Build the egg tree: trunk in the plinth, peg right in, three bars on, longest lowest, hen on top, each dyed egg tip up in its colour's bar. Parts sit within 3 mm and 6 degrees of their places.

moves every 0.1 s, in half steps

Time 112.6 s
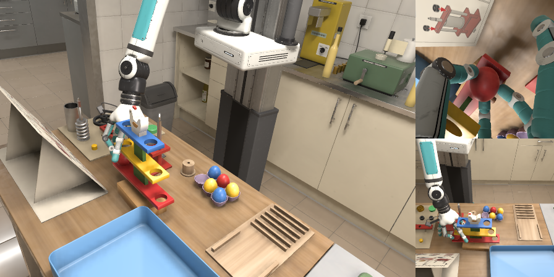C531 R449639443493590457595518524038t500473646i589471645m516522646r484522646l402468641e485494511

Rt500499500l501500501
Rt500497500i502500499m502502500r499502500l501500500
Rt500498500l500499500
Rr499502499
Rr499501500
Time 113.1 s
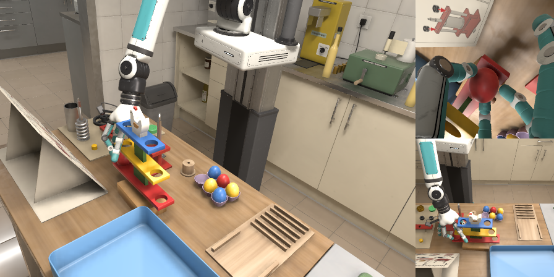C531 R449639443493590457595518523043t500470646i591471644m518524647r483524646l402467641e485494511

Ri509497495m500501500l494498496
Rt500499500i515495491l493498495
Ri515495490m500501500l489497491
Ri513495490
Ri509497493l493498494
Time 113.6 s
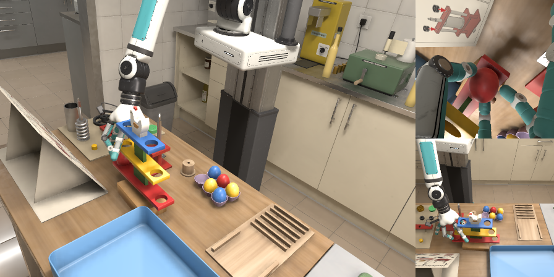C531 R449639443493590457595518523045t500470646i608465633m518524647r482525646l394465635e485494511

Rl493498494
Ri503499498l493498494
Rt500498500m501501500r499501500l496499496
R502498502498500500500l498499498
R504500504494502498500i501500499
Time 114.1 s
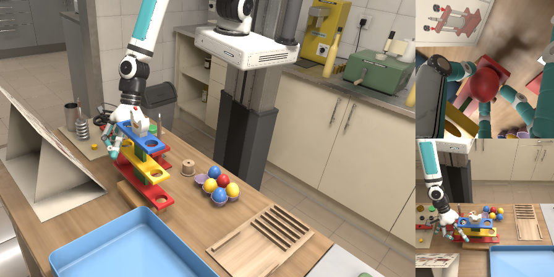C531 R449639443493590457596518523047t500468646i611464631m518525647r481526646l389464631e485494511

R504500506490502498500l497499497
R502500504488502500500l498500498
R502500504488502502500i502499498
R500500504490500504500l498500498
R500498504494500502500l497499497
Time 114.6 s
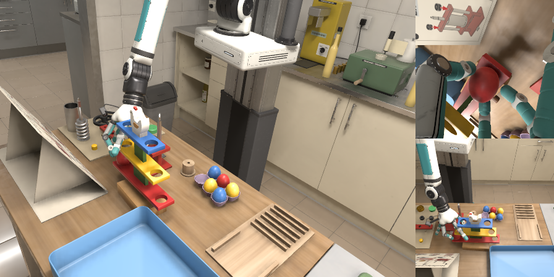C531 R450639443492585448596521520048t500468646i612463630m519526647r481526646l389464631e484495512

Ri501500499
hold
Rt500501500m499499500r501499500l498499498
Rt500504500m497496500r503496500
Rt500508500m495493500r505493500
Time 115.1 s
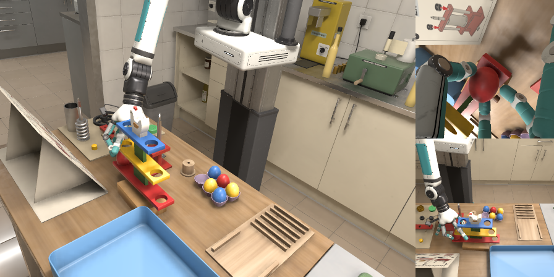C531 R450639443492585448596521520046t500469646i611464631m518525647r482525647l388464630e484495512

R500498502t500510500m493491500r506491500
Rt500509500m497496500r505494500
Rt500502498i501499499m499498498r501498498l501500501
Rt500505496i498500501m497496496r503496496l503501503
Rt500507494i495502505m495494495r504494495l507502506
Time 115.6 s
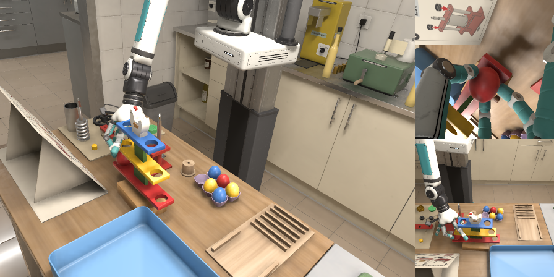C531 R450639443492585448596521520037t500473646i610464632m515521646r485521646l389464631e484495512

Rt500508496i494502505r504495497l508503507
Rt500509496i494502505m495494497r505494497l507502506
Rt500509497i494502505l506502505
Ri494502505l506502504
R500496502502500498500i494502504m496493497l504501503
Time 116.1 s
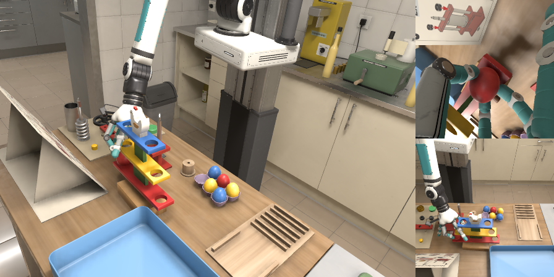C531 R450639443492585448596521520036t500474646i602467639m515521646r485521646l399467639e484495512

R500496500504498496500i497501502
R500496500508498494500r504493497l503501502
R500496500510500492500i497501502l501501501
R498494500510500492500
R500496500510498490500
